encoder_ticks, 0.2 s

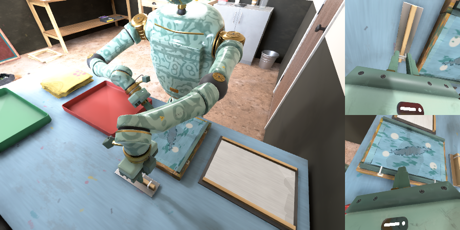R joints 74 28 -72 113 95 -62 152, 446 67 865, 0 77 -64, 87 31 37, 0. L joints 98 12 -75 36 113 -114 -30, 694 196 864, 0 -1 -100, -100 -1 0, 20. Torso joints 213. Base. Camera 861 386 1349, -64 -35 -68, -51 86 3
2886,2368,1225,3328,3125,1344,3780,0,3160,2188,1198,2457,3332,754,1709,20,213,0,0,2048

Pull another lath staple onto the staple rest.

2886,2368,1225,3328,3125,1344,3780,0,3149,2188,1198,2458,3321,769,1697,0,213,0,0,2048
